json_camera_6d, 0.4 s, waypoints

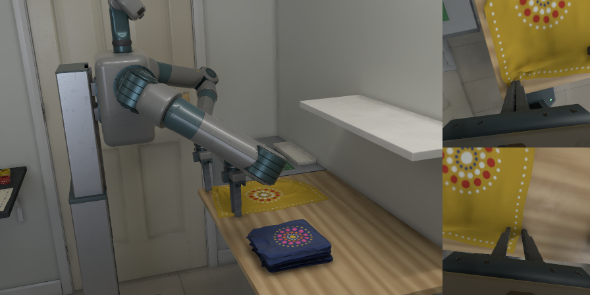R 56 236 1731, 6 96 27, 26 24 -94, 32. L -53 168 1950, 12 97 22, 18 20 -96, 2. Base. Camera 764, -5 -95 -30
{"right": {"position": [0.056, 0.236, 1.731], "rotation": [0.965, -0.127, 0.230, 0.255, 0.242, -0.936], "gripper": 0.032}, "left": {"position": [-0.053, 0.168, 1.950], "rotation": [0.975, -0.160, 0.152, 0.183, 0.199, -0.963], "gripper": 0.002}, "base": [0.000, 0.000, 0.000]}

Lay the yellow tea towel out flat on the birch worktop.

{"right": {"position": [0.056, 0.239, 1.731], "rotation": [0.965, -0.126, 0.230, 0.254, 0.232, -0.939], "gripper": 0.032}, "left": {"position": [-0.058, 0.165, 1.959], "rotation": [0.991, -0.091, -0.097, -0.070, 0.258, -0.964], "gripper": 0.000}, "base": [0.000, 0.000, 0.000]}
